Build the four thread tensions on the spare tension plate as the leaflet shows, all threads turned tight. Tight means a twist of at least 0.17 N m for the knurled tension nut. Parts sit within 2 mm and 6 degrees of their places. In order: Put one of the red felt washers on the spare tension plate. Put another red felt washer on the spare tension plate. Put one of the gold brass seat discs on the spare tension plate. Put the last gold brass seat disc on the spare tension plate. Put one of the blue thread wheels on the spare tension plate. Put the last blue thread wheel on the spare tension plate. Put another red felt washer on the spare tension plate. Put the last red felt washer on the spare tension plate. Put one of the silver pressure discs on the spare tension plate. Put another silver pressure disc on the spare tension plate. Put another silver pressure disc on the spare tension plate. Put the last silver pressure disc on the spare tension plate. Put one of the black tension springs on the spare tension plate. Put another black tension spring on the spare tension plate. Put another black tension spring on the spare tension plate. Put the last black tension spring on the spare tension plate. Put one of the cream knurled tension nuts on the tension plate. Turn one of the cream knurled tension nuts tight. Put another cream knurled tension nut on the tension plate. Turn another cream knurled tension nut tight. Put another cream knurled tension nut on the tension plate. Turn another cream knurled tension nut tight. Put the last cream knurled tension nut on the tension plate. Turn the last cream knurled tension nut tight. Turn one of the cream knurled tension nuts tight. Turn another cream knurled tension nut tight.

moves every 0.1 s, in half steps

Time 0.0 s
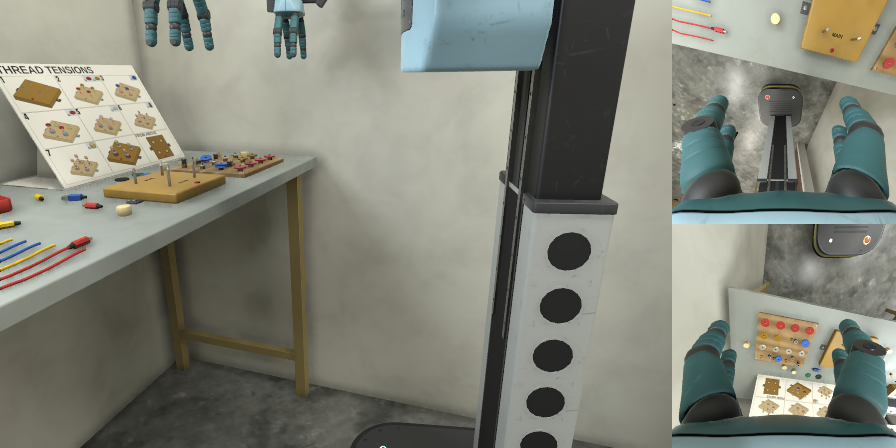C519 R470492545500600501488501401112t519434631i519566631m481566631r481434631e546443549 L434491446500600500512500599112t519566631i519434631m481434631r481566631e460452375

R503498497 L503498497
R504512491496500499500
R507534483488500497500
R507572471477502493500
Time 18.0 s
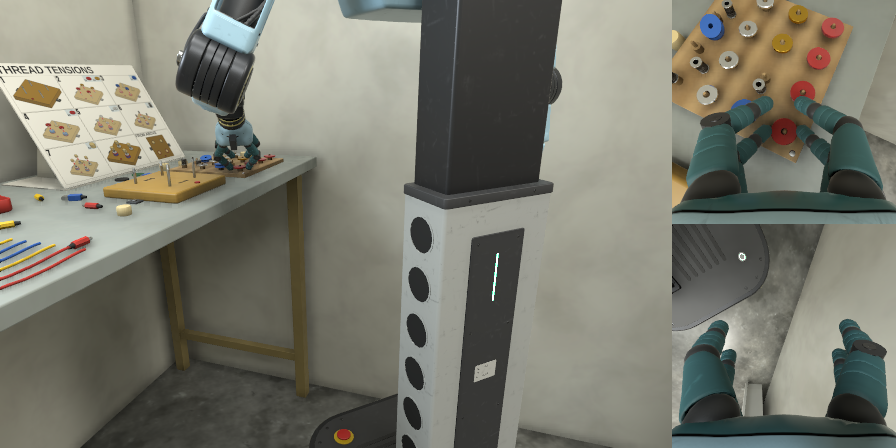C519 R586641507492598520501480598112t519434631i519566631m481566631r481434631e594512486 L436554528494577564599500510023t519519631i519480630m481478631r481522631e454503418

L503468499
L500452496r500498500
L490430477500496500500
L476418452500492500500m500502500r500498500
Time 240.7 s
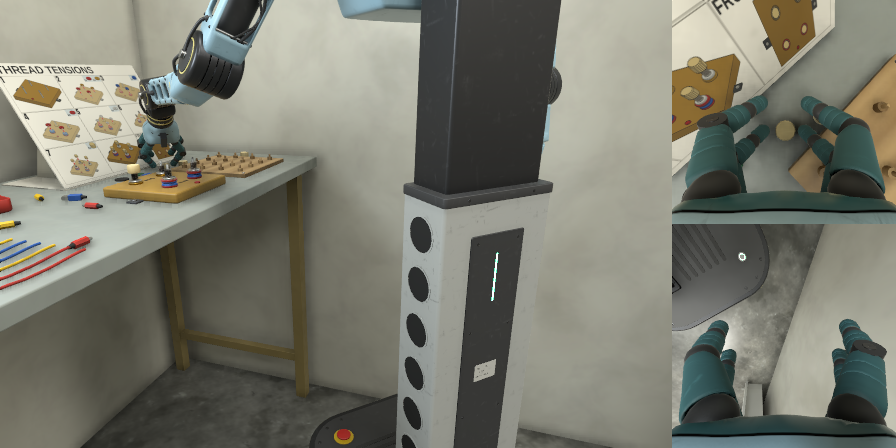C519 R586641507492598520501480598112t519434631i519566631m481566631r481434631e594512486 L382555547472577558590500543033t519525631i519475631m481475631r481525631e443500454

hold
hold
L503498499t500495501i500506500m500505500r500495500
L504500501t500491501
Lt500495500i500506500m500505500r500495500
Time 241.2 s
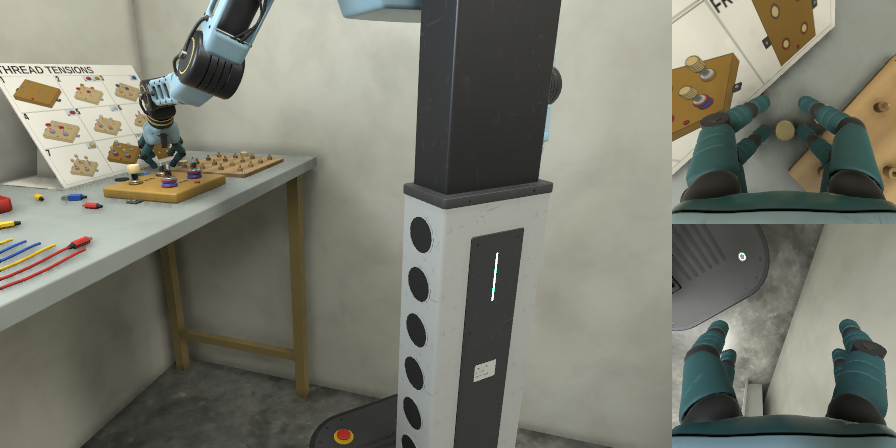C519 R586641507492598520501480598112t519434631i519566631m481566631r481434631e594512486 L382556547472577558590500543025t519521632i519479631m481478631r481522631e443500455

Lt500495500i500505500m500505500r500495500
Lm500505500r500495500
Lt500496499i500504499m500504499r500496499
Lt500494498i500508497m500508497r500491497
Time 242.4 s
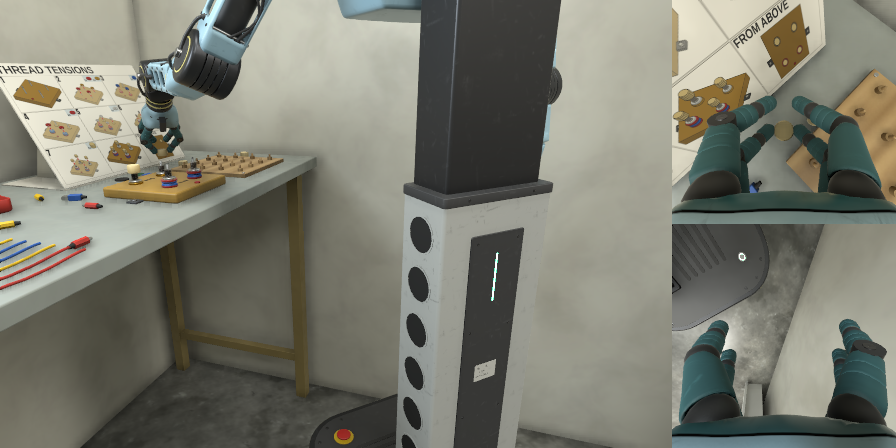C519 R586641507492598520501480598112t519434631i519566631m481566631r481434631e594512486 L383544546472577558590500544015t519516631i519485631m481482632r481518632e442500451

L530418413500492500500
L543442381500490500500m500508497r500491497
L548464368500490500500m500509497
L549488365501490498500r500490497
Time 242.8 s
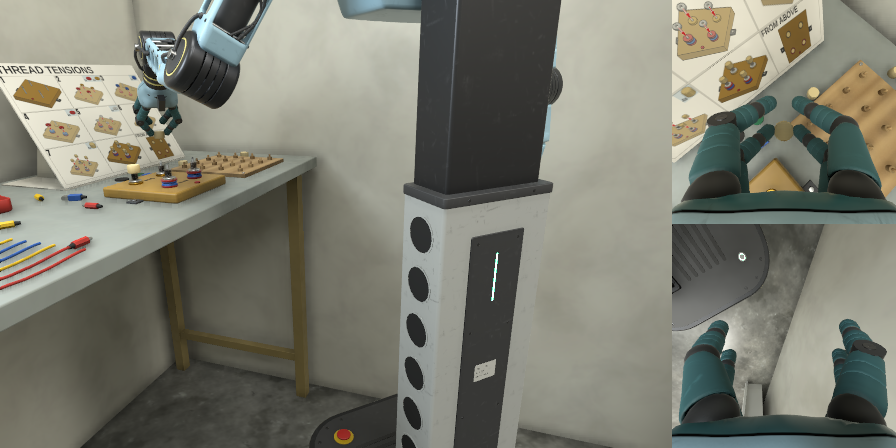C519 R586641507492598520501480598112t519434631i519566631m481566631r481434631e595512486 L389532528468576556587500549015t519516631i519485631m481482632r481518632e445503433

L546504368501490498500
L539520384498490499500m500510496r500489496
L533534406498490499500e559492420
L522542440m500511496r500488496
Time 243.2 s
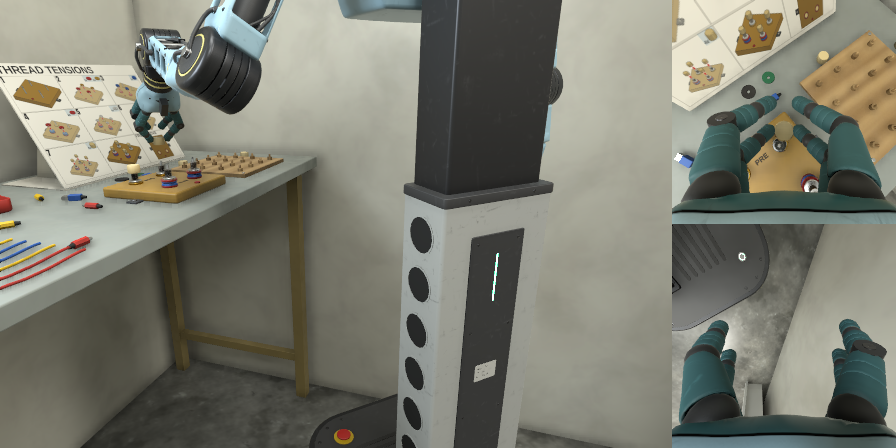C519 R586641507492598520501480598112t519434631i519566631m481566631r481434631e594512486 L396535507465576555584500554015t519516631i519485631m481482631r481518632e456503414

L511544468
L504532489m500512496r500488496
Lr500487496
hold
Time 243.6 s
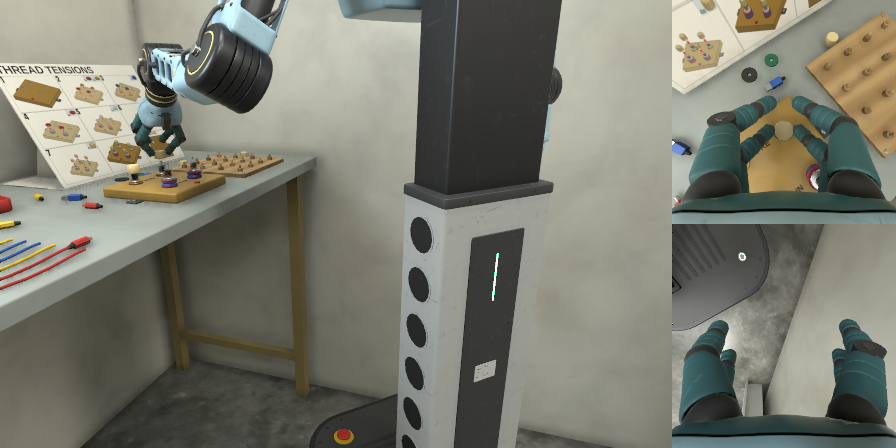C519 R586641507492598520501480598112t519434631i519566631m481566631r481434631e594512486 L397541503465577554583500555015t519516631i519485631m481482631r481518632e460503411

Lm500513496r500486495
hold
Lm500514495
Lr500485495
Lm500515495
hold
Lr500484494
Lm500516495
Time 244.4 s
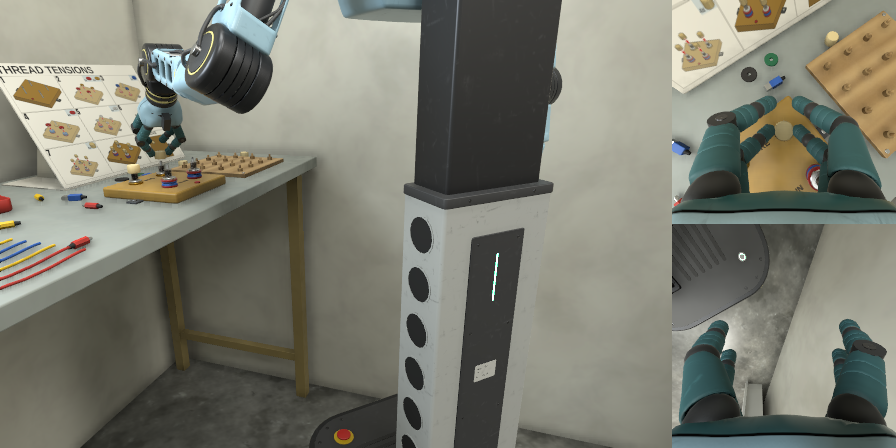C519 R586641507492598520501480598112t519434631i519566631m481566631r481434631e594512486 L397541503465577554583500555015t519516631i519485631m481482632r481518632e460503411

hold
Lm500517494r500483494
Lr500483493
hold
Lr500482493
Lm500518493
Lr500482493
Lr500481492
Lm500519492
hold
Lr500480492
L500500500m500520492
L499502502m500520491
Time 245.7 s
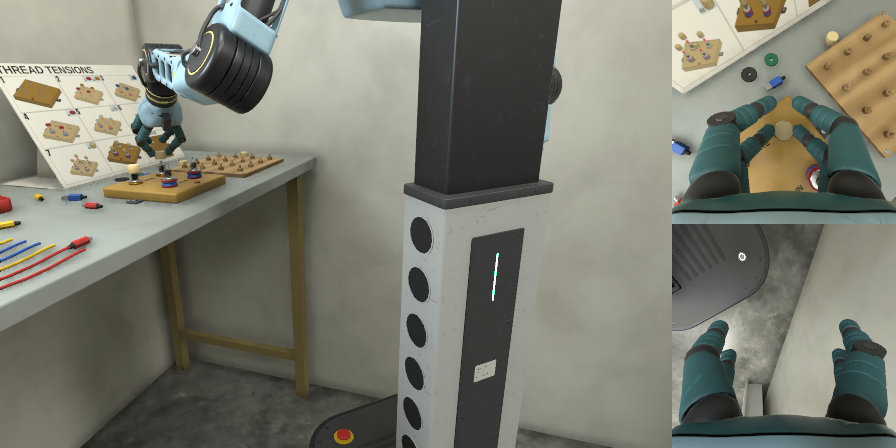C519 R586641507492598520501480598112t519434631i519566631m481566631r481434631e594512486 L397541503465577554583500555015t519516631i519485631m481483632r481517632e460503411

L499504502
L500508500m500521491r500479491
L503508499
L503508499m500521491r500478491
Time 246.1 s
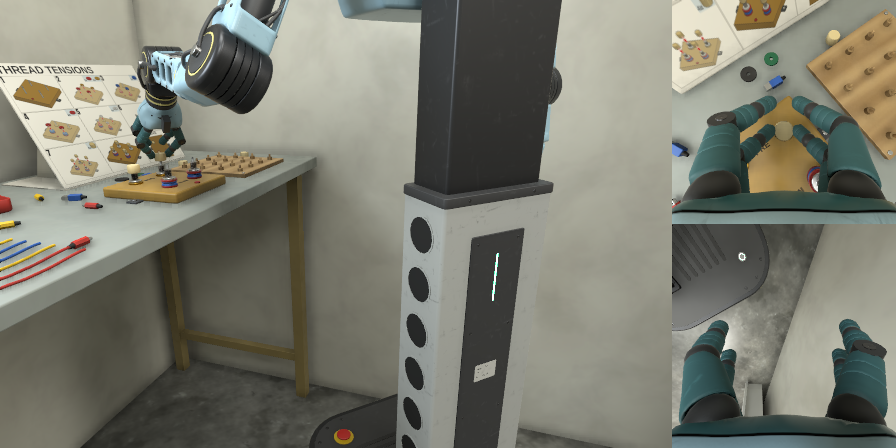C519 R586641507492598520501480598112t519434631i519566631m481566631r481434631e594512486 L397542504465577554583500555015t519516631i519485631m481483632r481517632e460503412

L503508499
L503508499m500522490r500478490
L500506500
Lr500477490
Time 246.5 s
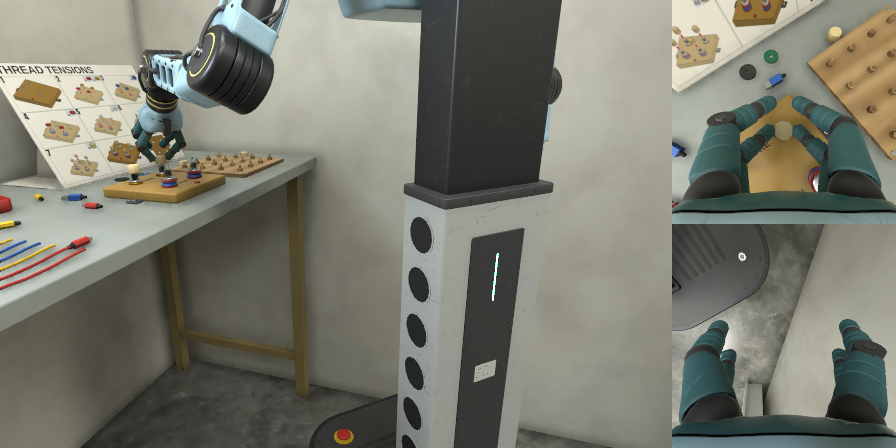C519 R586641507492598520501480598112t519434631i519566631m481566631r481434631e594512486 L397543503465577554583500555015t519516631i519485631m481483632r481517631e460503412

L502500501
Lm500523490
hold
L502500501498504499500m500523489r500476489
L501500503493522497500m500524489
L502502505483548493500
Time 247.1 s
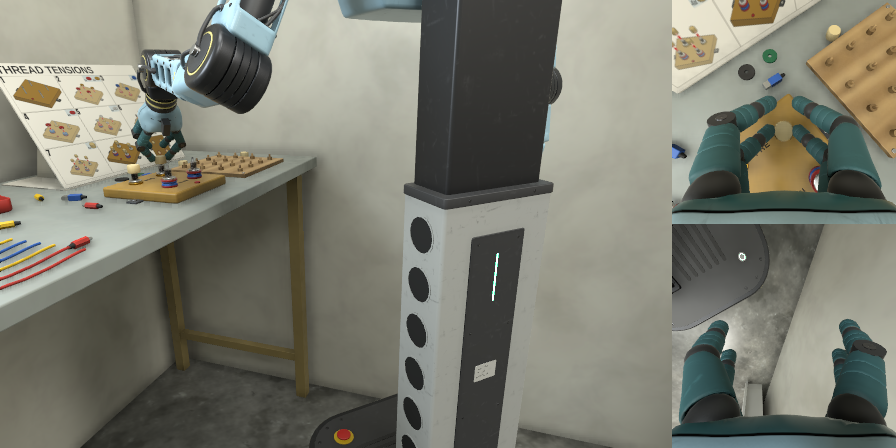C519 R586641507492598520501480598112t519434631i519566631m481566631r481434631e594512486 L397543504467578554585500552015t519516631i519485631m481482632r481517631e458502411

L503502508470582490500r500476489
L507504509459610490500m500525488r500476489
L510502508452626496500m500526488r500476489
L512504507449632504500
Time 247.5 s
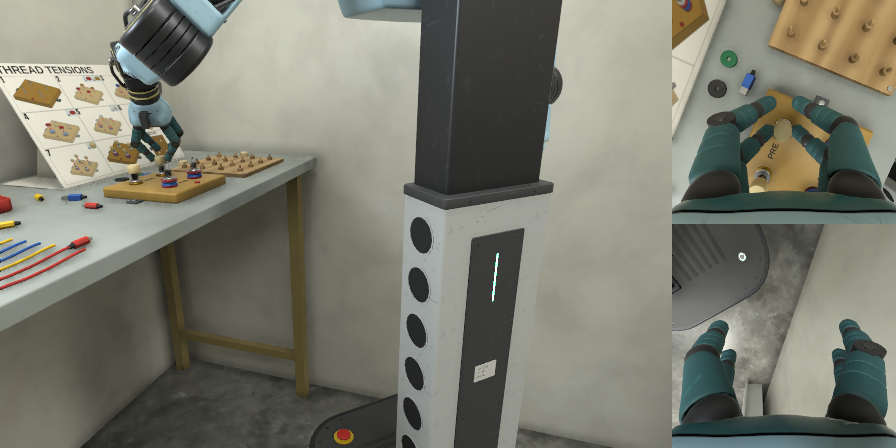C519 R586641507492598521501480598112t519434631i519566631m481566631r481434631e594512486 L398544505500590544600502496015t519516631i519484631m481482631r481516631e437491415

L516504502451634515500m500527488
L517504496456634525500
L516504491463634535500m500527487
L516504487470634538500m500528487
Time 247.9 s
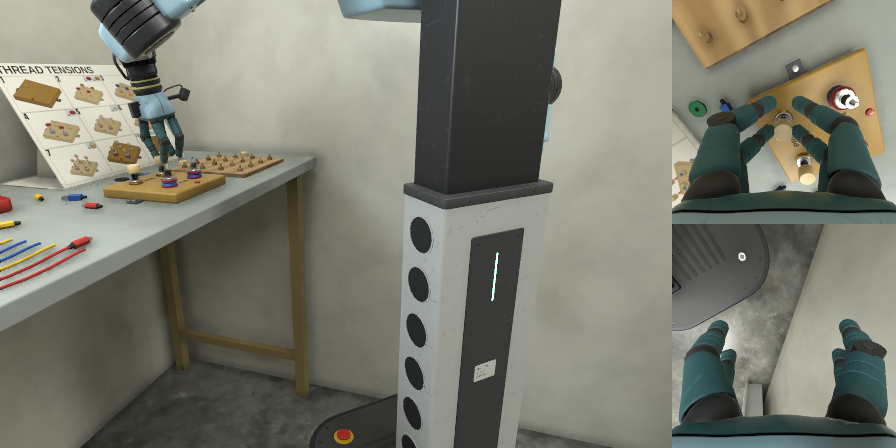C519 R586641507492598520501480598112t519434631i519566631m481566631r481434631e594512486 L402546504510599511565502424015t519516631i519484631m481482631r481516631e425483428

L511504483484636530500r500475489
L506502479493638517500m500528487
L499500476498638506500m500528487
L494498476500638500500m500529487r500474488
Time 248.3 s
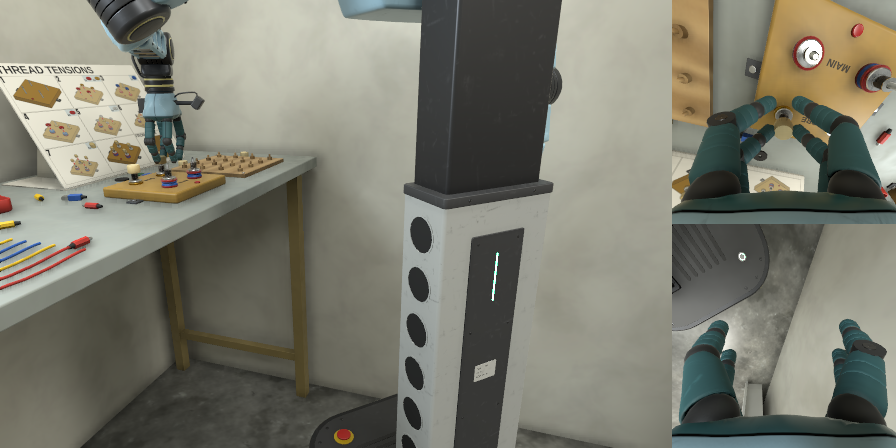C519 R586641507492598520501480598112t519434631i519566631m481566631r481434631e594512486 L403546501500600500487500401015t519516631i519484631m481483631r481517632e421478428

L489500479500638500500m500529486
L486500481500638500500
L482498486500638500500m500530486
L480500490500638500500m500530485
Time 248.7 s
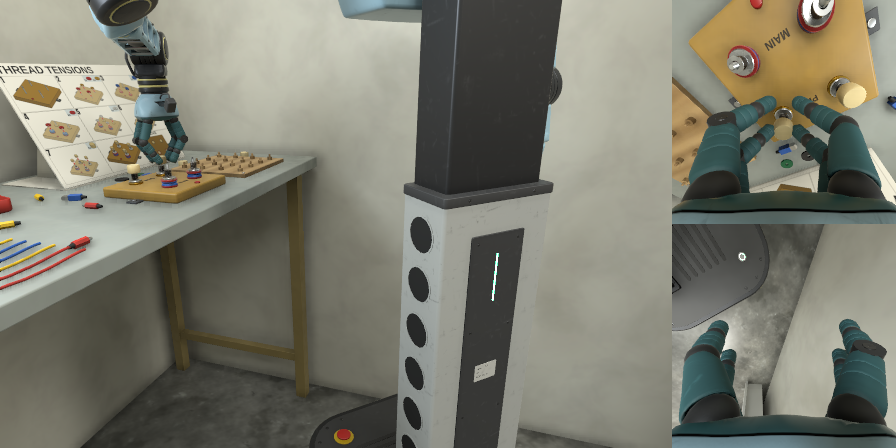C519 R586641507492598520501480598112t519434631i519566631m481566631r481434631e594512486 L400546497500600500417500444015t519516631i519484631m481482632r481516631e419472426

L476500495500640500500m500531485r500474487
L477500499500640500500
L477498504500638500500
L479500509502638501500m500532484
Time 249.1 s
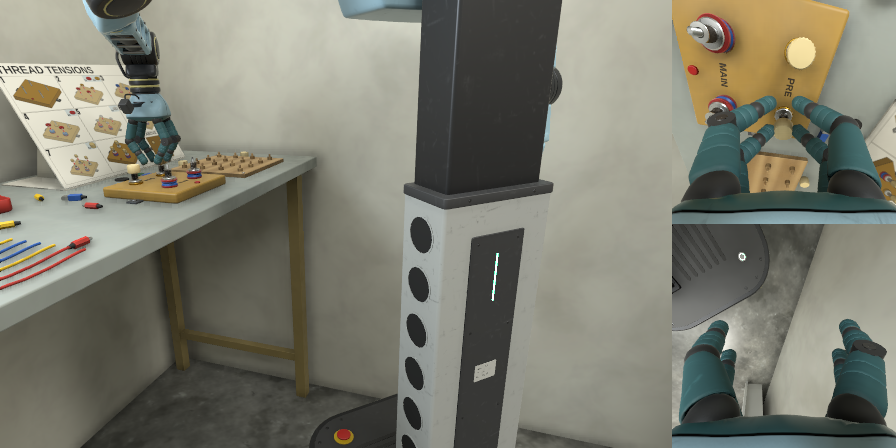C519 R586641507492598520501480598112t519434631i519566631m481566631r481434631e594512486 L397546497501600499403501525015t519516631i519484631m481482632r481516631e418470427

L481500514502638501500
L485498516501632503500r500473487
L490498513501592503500
Lm500533483
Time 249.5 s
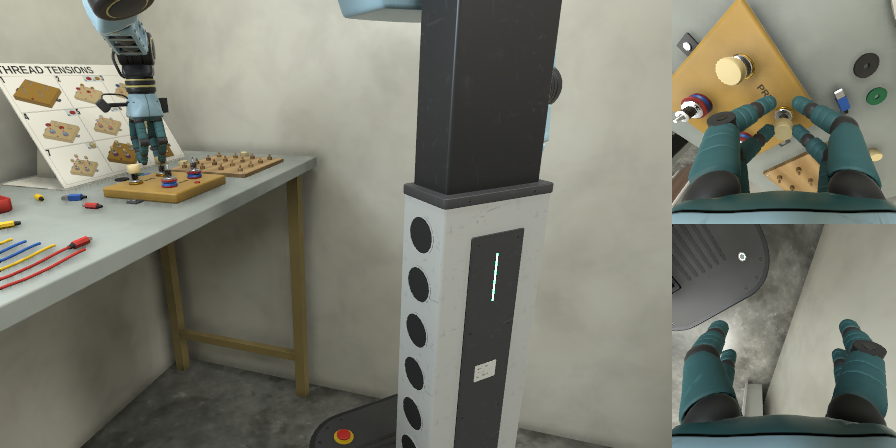C519 R586641507492598520501480598112t519434631i519566631m481566631r481434631e594512486 L394546499500600499448501586015t519516631i519484631m481482632r481516631e417471430

L499500502502514501500r500473486
hold
Lm500534482
Lt500506500i500494500m500528484r500479488
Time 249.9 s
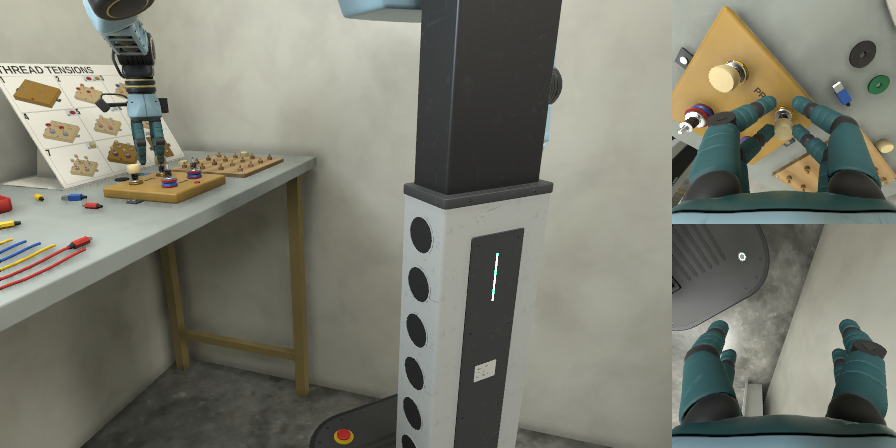C519 R586641507492598520501480598112t519434631i519566631m481566631r481434631e594512486 L394546499500600500454500589015t519516631i519484631m481483632r481516631e417471430

L500498500500494500500t500510500i500490500m500523487r500484490
L500498500500488500500t500509500m500521487r500485490
L503496499500476500500i500494500m500519488r500486491
L505496498502460501500m500518490r500488493
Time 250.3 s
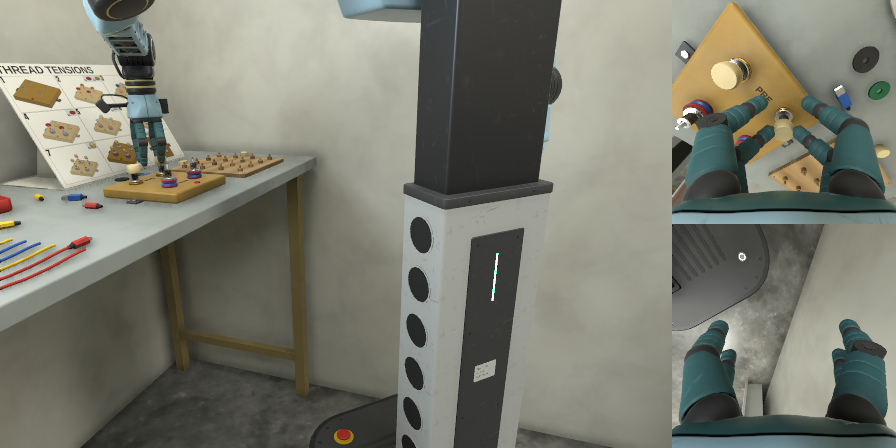C519 R586641507492598520501480598112t519434631i519566631m481566631r481434631e594512486 L394547499500600499447501585035t519526631i519475631m481483629r481518629e417471430

L510494495502424501500m500517491r500489494
L516494493502390501500m500515492r500491495
L520494497502366501500m500514493r500492497
L520494504502356501500m500513494r500494498
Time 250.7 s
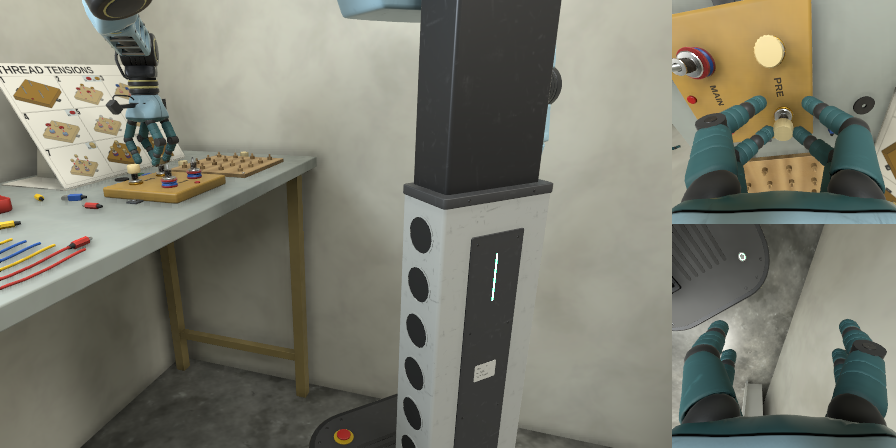C519 R586641507492598520501480598112t519434631i519566631m481566631r481434631e594512486 L396547497500600500407500536036t519526631i519474631m481482629r481517628e418471428

L519494512502354501500m500512495r500495499
L515494517502354501500m500511496r500497500
L508496518501356498500m500510497r500499500
L503498514501354498500m500508498r500502501
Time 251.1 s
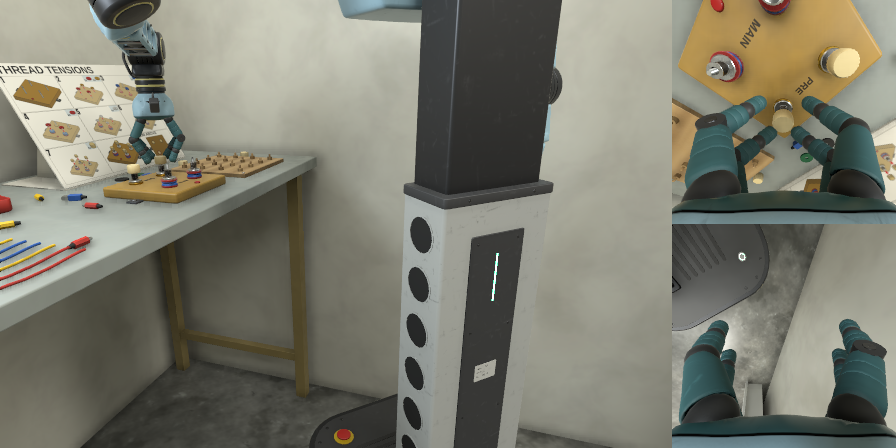C519 R586641507492598520501480598112t519434631i519566631m481566631r481434631e594512486 L399546500500600500412500452036t519526631i519474631m481485627r481516628e419474428

L498500510500354500500m500504499r500506502
L498498506500356500500m500499501r500509503
L494498504502358501500m500495502r500508502
L496498500502358501500m500489503
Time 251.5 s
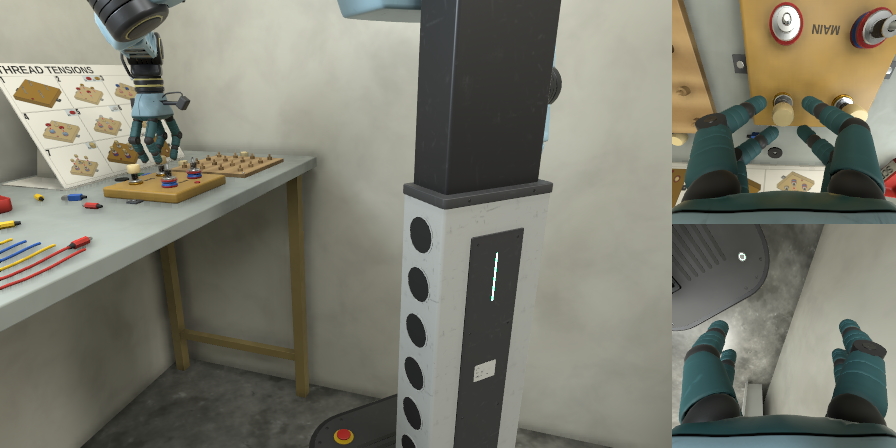C519 R586641507492598520501480598112t519434631i519566631m481566631r481434631e594512486 L397546501500600500481500402036t519526631i519474631m481485628r481524631e421478430

L493498495500358500500m500488503
L495498491500358500500
L496498488499358502500e519526495
L501500486499358502500
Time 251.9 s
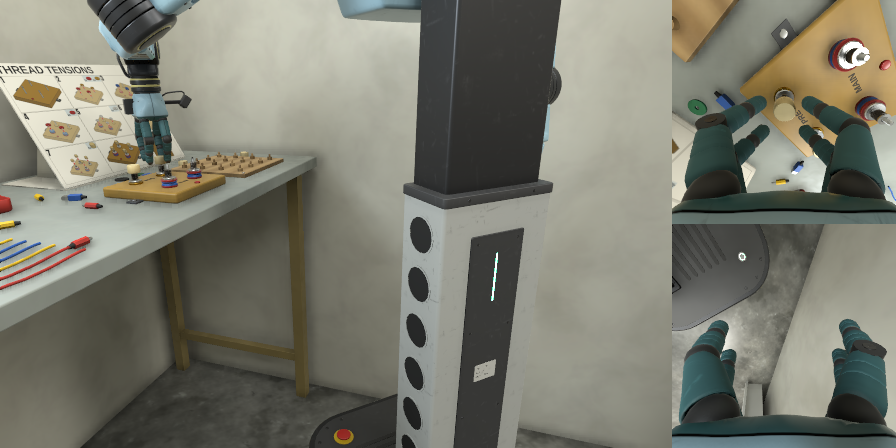C519 R586641507492598520501480598112t519434631i519566631m481566631r481434631e594512486 L396546500500600500563500422036t519526631i519474631m481475631r481526631e423482429

L507498481499358502500
L511498483500358500500
L517498485500358500500
L521500491500358500500
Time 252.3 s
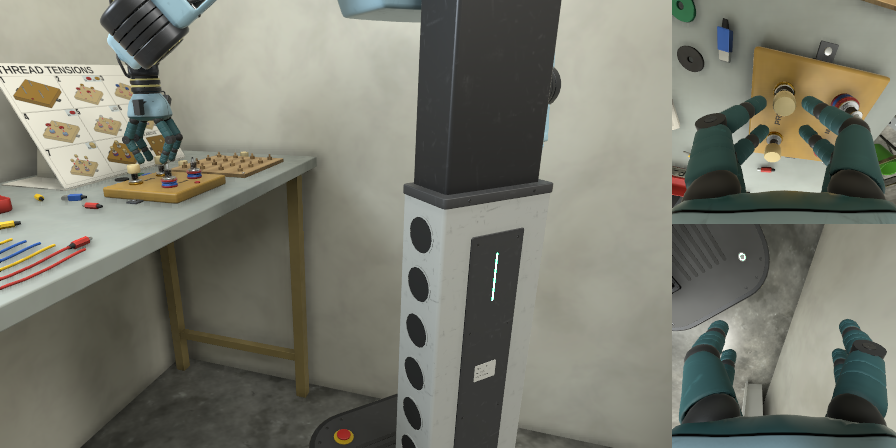C519 R586641507492598520501480598112t519434631i519566631m481566631r481434631e594512486 L398546497501600500600499497036t519526631i519474631m481475631r481526631e428487428

L522500498499358502500
L524500505499358502500
L522498511499360502500
L518498516500360500500
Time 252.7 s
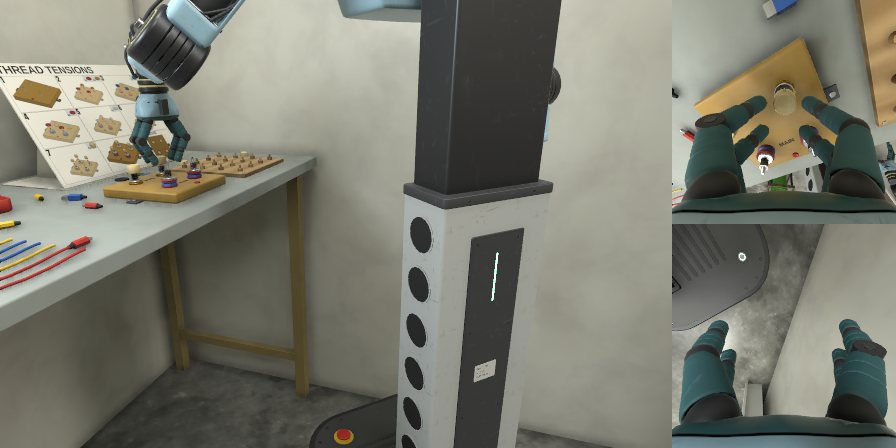C519 R586641507492598520501480598112t519434631i519566631m481566631r481434631e594512486 L401546498500600500567500574036t519526631i519474631m481475631r481526631e435495429

L514498519500358500500
L511498521500358500500
L506500522497358501500e540532552
L500500522497366501500e535524553
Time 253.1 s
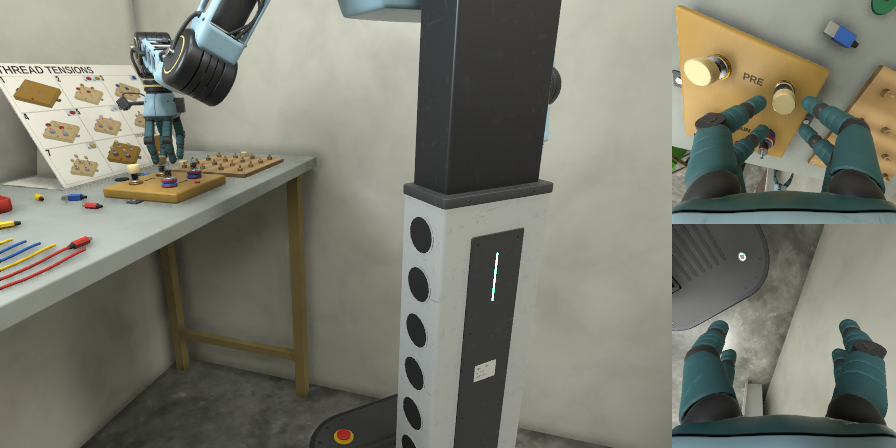C519 R586641507492598520501480598112t519434631i519566631m481566631r481434631e594512486 L402546502500600500487500599036t519526631i519474631m481475631r481526631e443502437

L499500514499406502500
hold
hold
L503498499500498500500
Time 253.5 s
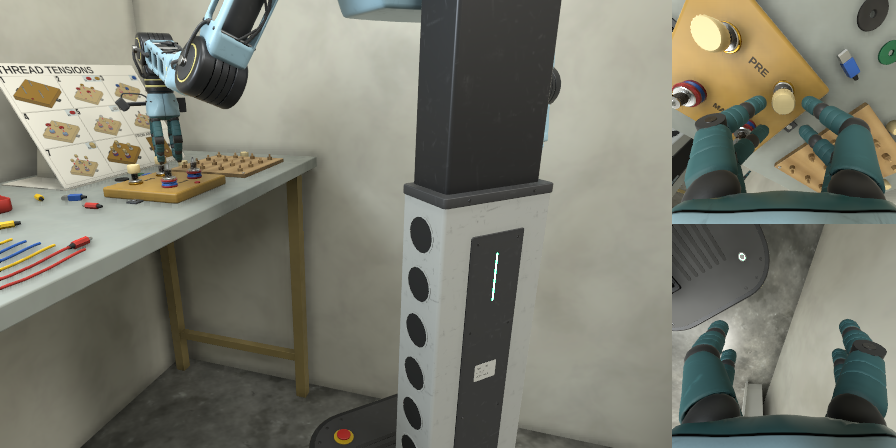C519 R586641507492598520501480598112t519434631i519566631m481566631r481434631e593512486 L402546503500600500457500590036t519526631i519474631m481475631r481526631e446504442

hold
Lt500494500i500506500m500505500r500495500
L503498499500502500500t500497500i500502500m500501500r500499500
L501498498500504500500t500495499i500508498m500507499r500493499
L501498498500506500500t500495500i500505500m500504500r500496500
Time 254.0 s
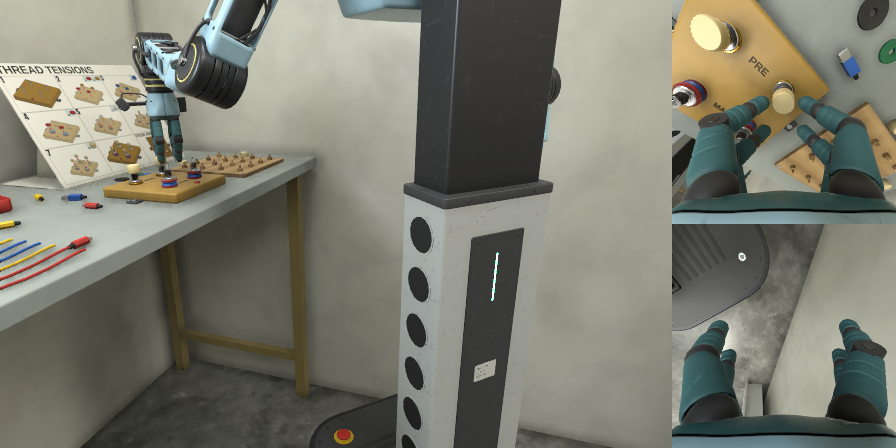C519 R586641507492598520501480598112t519434631i519566631m481566631r481434631e593512486 L402546503500600500458500591028t519522631i519478631m481477631r481523631e446504442

L501498498500506500500
L503498497500510500500t500496501i500498501m500503501r500497501
L504498495500520500500t500501500m500504500r500496500
L504500489500558500500t500501500
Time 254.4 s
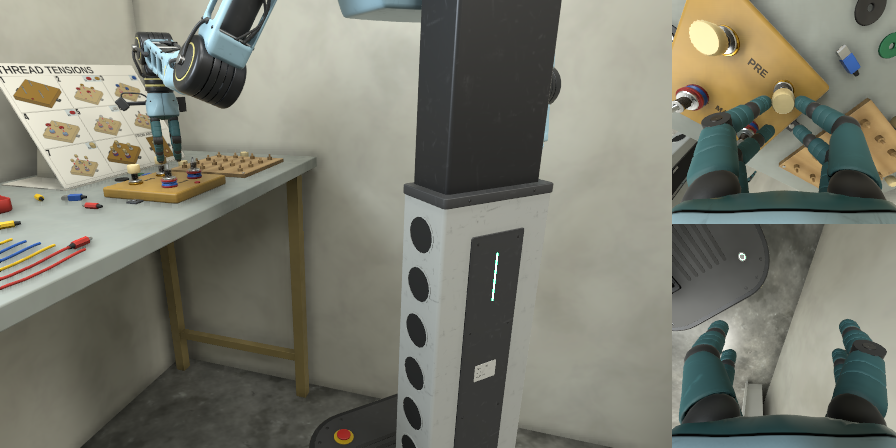C519 R586641507492598520501480598112t519434631i519566631m481566631r481434631e593512486 L402546503500600500464500593023t519518632i519479631m481482631r481518631e445503441

L505500483500596500500t500496499i500504499
L502498477500624500500t500491498i500511497m500507498r500493498e460472450
L499498476500634500500t500488496i500517494m500513495r500487495e454464447
L494498478500638500500t500488495i500516494m500513494r500487494
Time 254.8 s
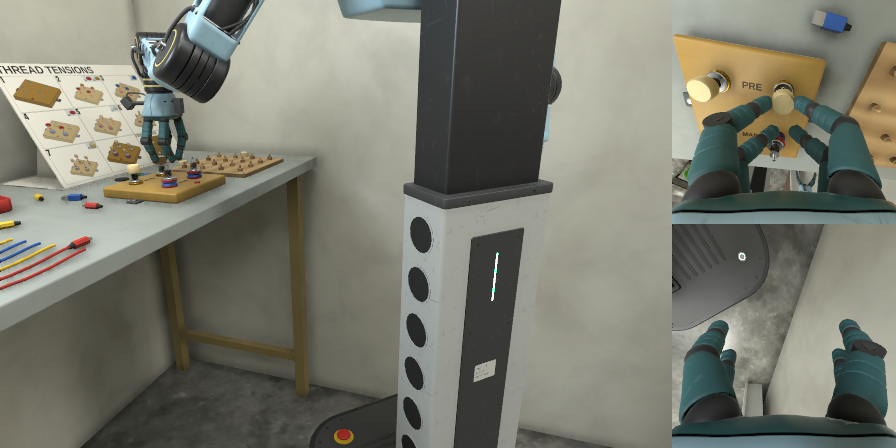C519 R586641507492598520501480598112t519434631i519566631m481566631r481434631e594512486 L402546500500600499529501596019t519517631i519481631m481489629r481511629e440499434

L489498479501638498500m500509496r500491496
L486498481501638498500t500489496m500504498r500496498
L482498484501636498500
L478498489500636500500
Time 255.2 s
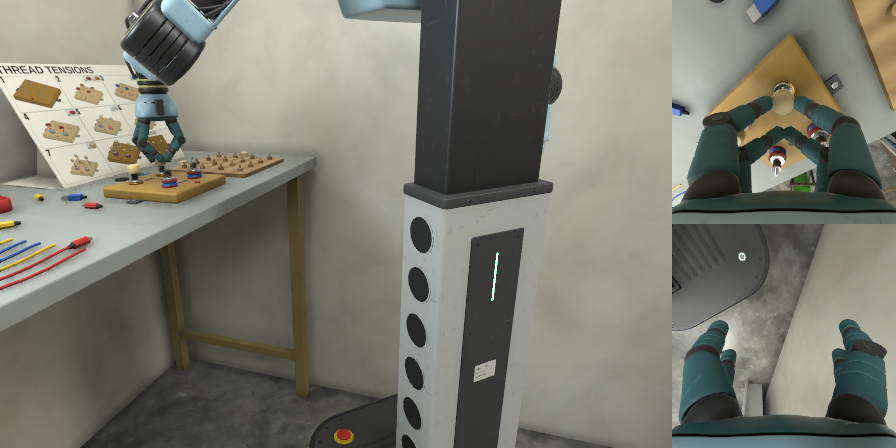C519 R586641507492598520501480598112t519434631i519566631m481566631r481434631e594512486 L400546497500600500591500542019t519516631i519481631m481494627r481507627e432492428

L479498494500636500500
L477496499500638500500
L477498504501638498500
L479498509501636498500
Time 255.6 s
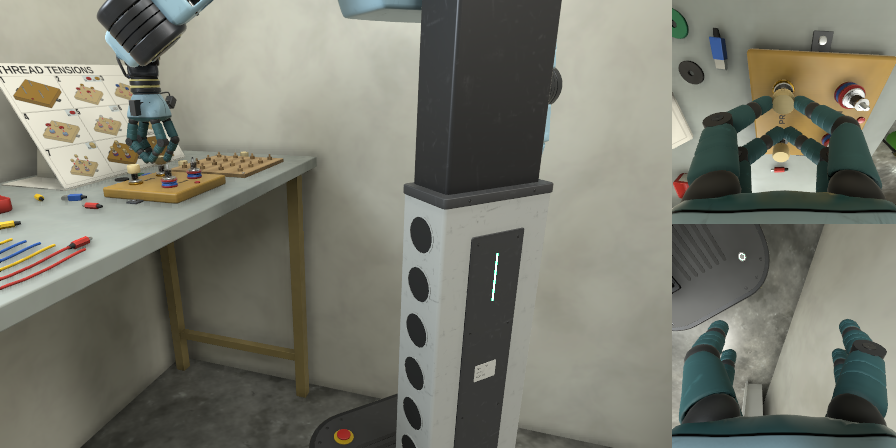C519 R586641507492598520501480598112t519434631i519566631m481566631r481434631e594512486 L396546497500600499592500461019t519517631i519482631m481494627r481507627e426485427

L482498512500636500500
L484498518502636501500
L488496519502638501500
L494498521500638500500
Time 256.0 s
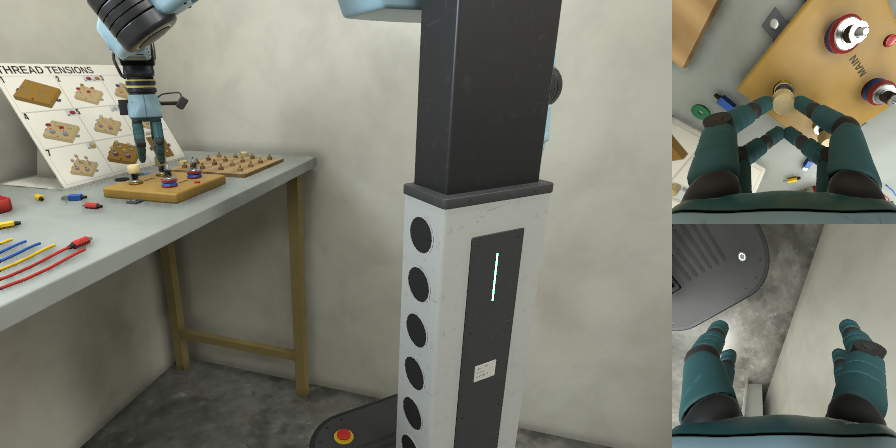C519 R586641507492598520501480598112t519434631i519566631m481566631r481434631e594512486 L394546500500600500533500406019t519517631i519482631m481494627r481507627e423481430

L499498523500638500500
L504498523500636500500
L509496521502636501500
L513498520500636500500
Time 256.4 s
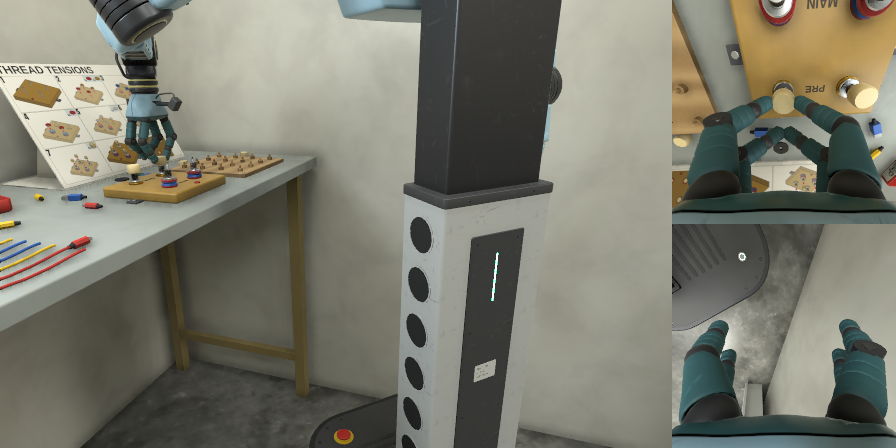C519 R586641507492598520501480598112t519434631i519566631m481566631r481434631e594512486 L394547503500600500452500412019t519517631i519482631m481494627r481507627e421479433

L517498517500638500500
L521498513500638500500
L522498509500638500500
L525498503500638500500
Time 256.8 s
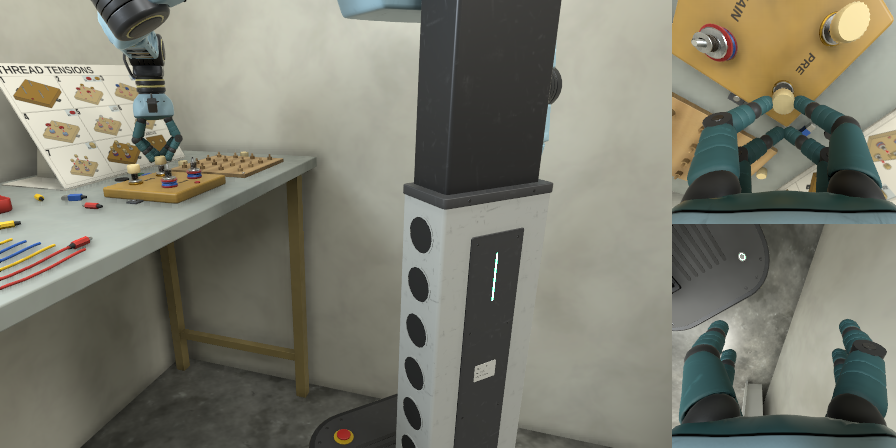C519 R586641507492598520501480598112t519434631i519566631m481566631r481434631e594512486 L397547506500600500403500477019t519517631i519482631m481494627r481507627e420477434

L524498499501636498500
L524498494501636498500
L521498489500636500500
L521498485500638500500
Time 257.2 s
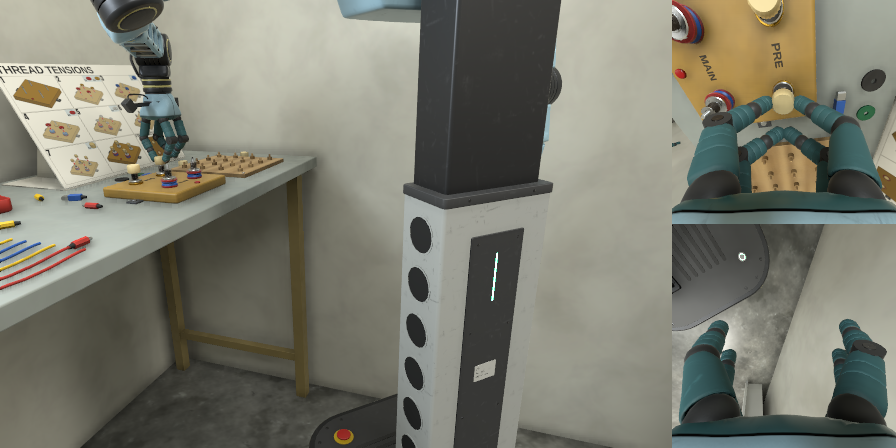C519 R586641507492598520501480598112t519434631i519566631m481566631r481434631e594512486 L400547505500600500418500557019t519516631i519481631m481494627r481507627e418474433

L517498483500630500500
L512498485500592500500
hold
L504498495500514500500
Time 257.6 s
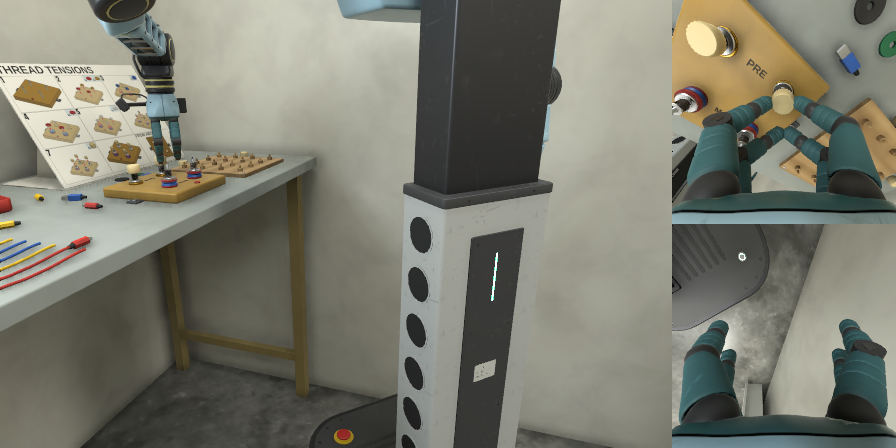C519 R586641507492598520501480598112t519434631i519566631m481566631r481434631e594512486 L402547503500600500465500594019t519516631i519481631m481494627r481507627e417471431

hold
hold
L503498499500496500500t500492497i501512496m500503499r500497499
L502498501500484500500t500497499i500504499m500501500r500499500
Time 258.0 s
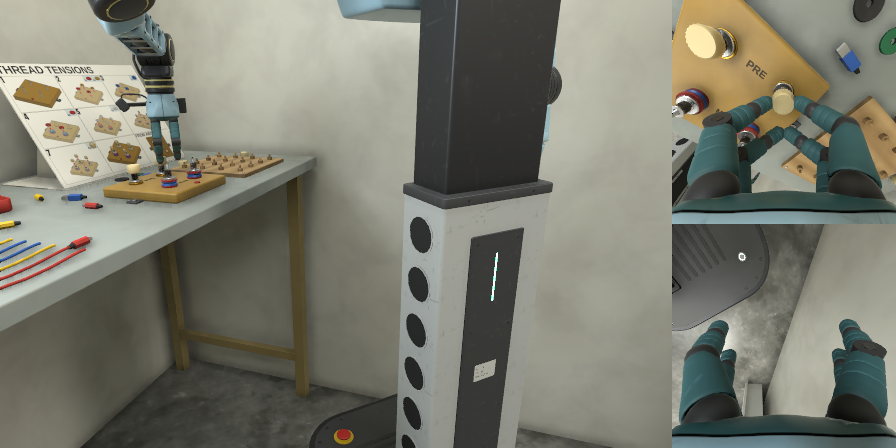C519 R586641507492598520501480598112t519434631i519566631m481566631r481434631e594512486 L402547503500600500465500594019t519517631i519481631m481494627r481507627e417471431

L498498506500444500500t500501500i500499500m500499500r500501500
L493498512500400500500t500503500i500497500m500497500r500503500
L488498515500368500500t500504500i500495500m500495500r500505500
L484498513500358500500t500506500i500492500m500488502r500512502
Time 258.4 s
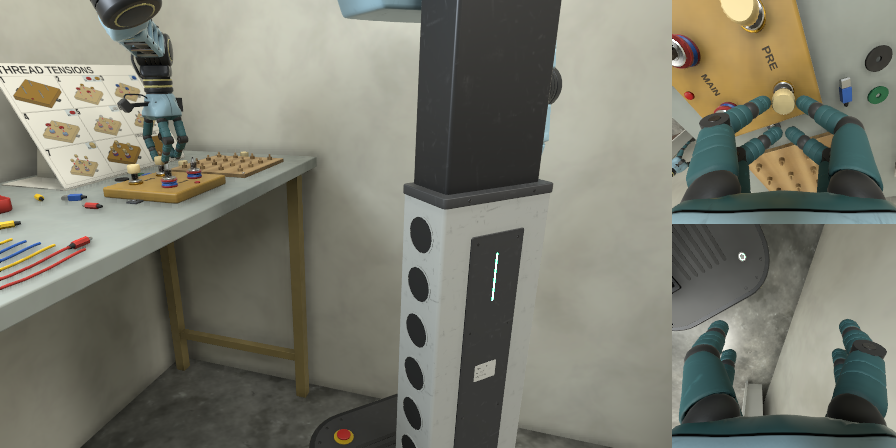C519 R586641507492598520501480598112t519434631i519566631m481566631r481434631e594512486 L400547505500600500418500558027t519521631i519478631m481490627r481511627e418473433

L482498508500356500500i500495500m500487503r500512503
L479498505499354502500t500503500i500499500m500489503r500511503
L479498498499354502500m500493502r500507502
L479498494500354500500m500496501
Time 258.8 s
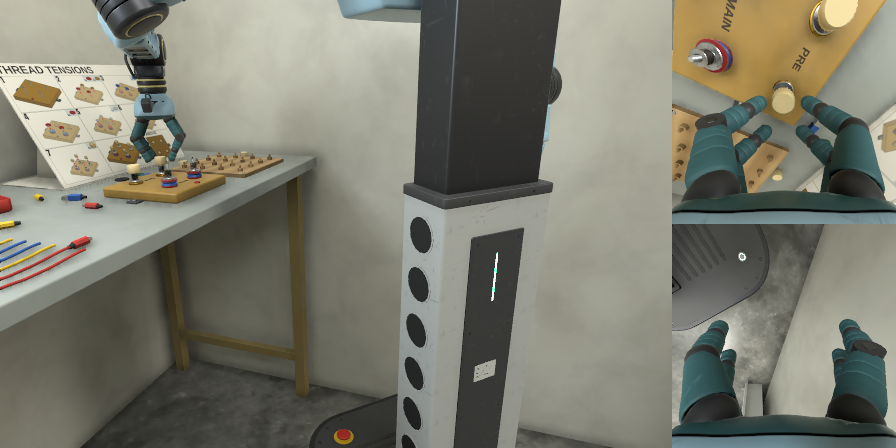C519 R586641507492598520501480598112t519434631i519566631m481566631r481434631e594512486 L397547506500600500404500473034t519525631i519475631m481478630r481522630e419477435

L481498488500354500500
L485498483500354500500r500502500
L488498480499356502500
L494498478499356502500m500499500
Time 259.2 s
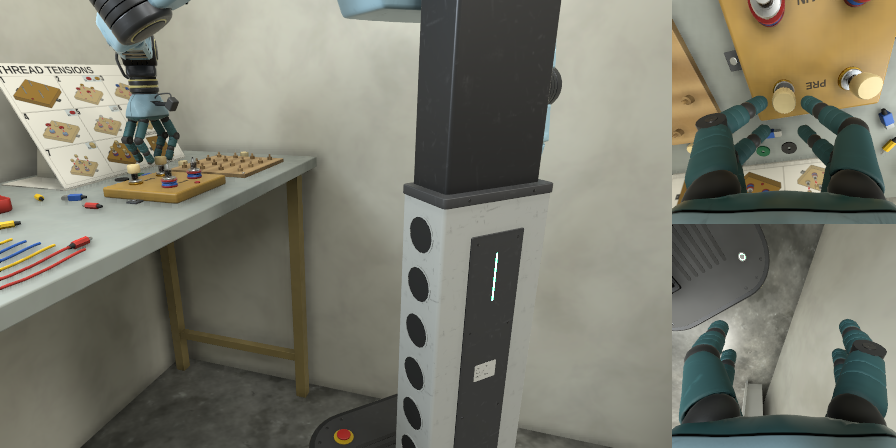C519 R586641507492598520501480598112t519434631i519566631m481566631r481434631e594512486 L393547503500600500460500408034t519525631i519475631m481476631r481524631e421479433

L499498476499356502500
L503498475500354500500
L508498475500354500500
L513498479500354500500
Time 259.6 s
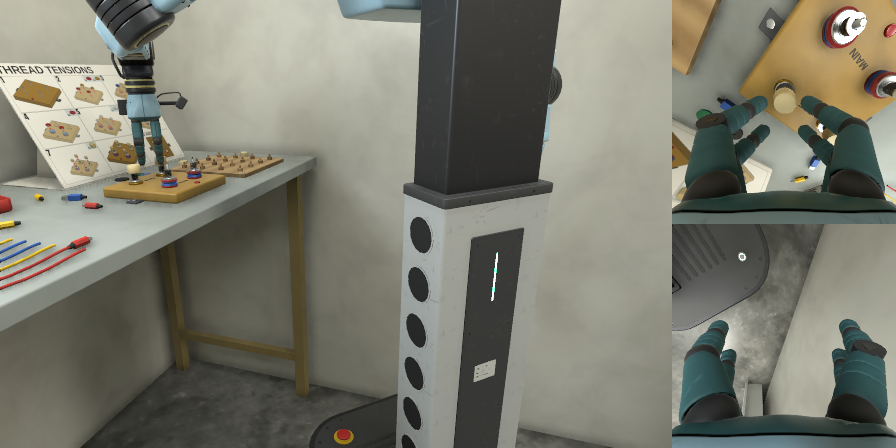C519 R586641507492598520501480598112t519434631i519566631m481566631r481434631e594512486 L394546499501600500546500411034t519525631i519475631m481476631r481525631e423481430

L516498481499356502500
L519498484499356502500
L524500488500354500500
L526498493500354500500
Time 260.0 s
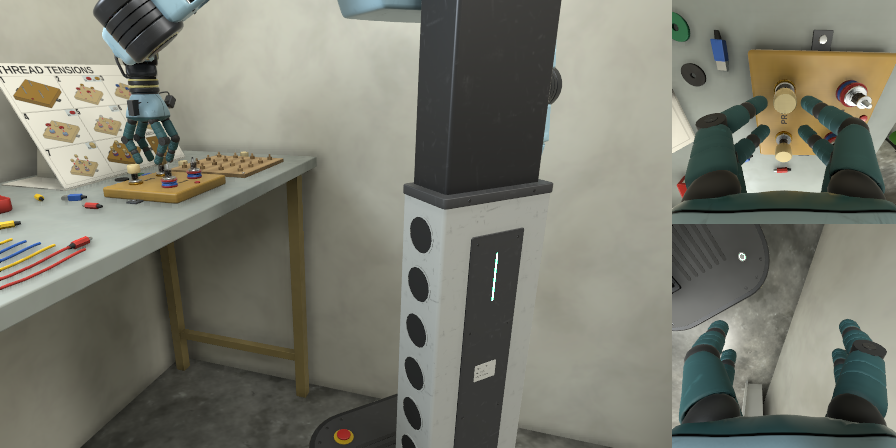C519 R586641507492598520501480598112t519434631i519566631m481566631r481434631e594512486 L397546497500600500598500480034t519525631i519475631m481476631r481525631e426485427

L526500500500354500500
L524498505500354500500
L522500509500354500500
L521498513499356502500
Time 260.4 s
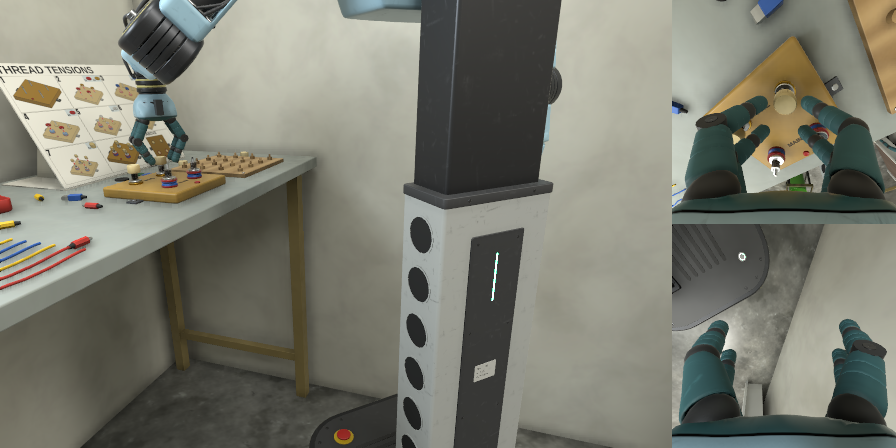C519 R586641507492598520501480598112t519434631i519566631m481566631r481434631e594512486 L401546498501600501577499563034t519525631i519475631m481476631r481525631e433492428

L519500516497356501500
L513498520497356501500
L508498523500354500500e543536549
L504498523500362500500e538530550
